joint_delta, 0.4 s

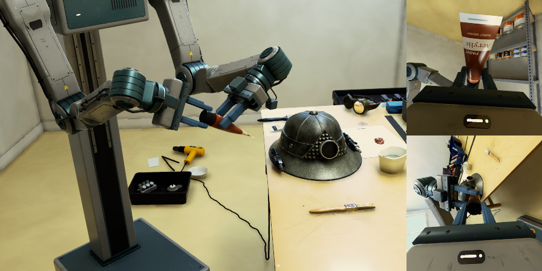R joints 16 -9 100 49 -95 -167, 574 -11 274, 17 84 -52, 14 -54 -83, 33. L joints 25 -4 85 57 -106 -80, 582 30 250, -12 -84 -53, 99 -17 4, 35. Torso joints 887. Camera 1359 -632 648, -73 57 -39, 64 77 -7

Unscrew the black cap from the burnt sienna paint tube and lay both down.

R538516514482458537468 L485589514554502511499
